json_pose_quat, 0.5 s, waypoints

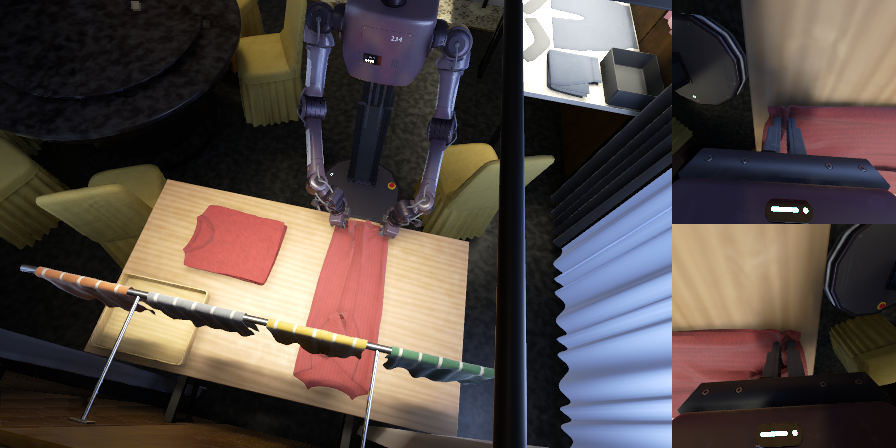R 527 -31 819, 1 24 -97, -100 1 0, 8. L 525 136 819, 0 -25 -97, 100 0 0, 8. Base. Camera 1260 28 2265, -45 -5 -89, -20 98 4
{"right": {"position": [0.527, -0.031, 0.819], "rotation": [0.089, -0.699, 0.704, 0.085], "gripper": 0.008}, "left": {"position": [0.525, 0.136, 0.819], "rotation": [0.090, 0.703, 0.700, -0.088], "gripper": 0.008}, "base": [0.000, 0.000, 0.000]}

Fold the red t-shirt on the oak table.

{"right": {"position": [0.525, -0.031, 0.817], "rotation": [0.086, -0.700, 0.703, 0.087], "gripper": 0.007}, "left": {"position": [0.524, 0.136, 0.817], "rotation": [0.084, 0.704, 0.701, -0.084], "gripper": 0.007}, "base": [0.001, 0.000, 0.000]}
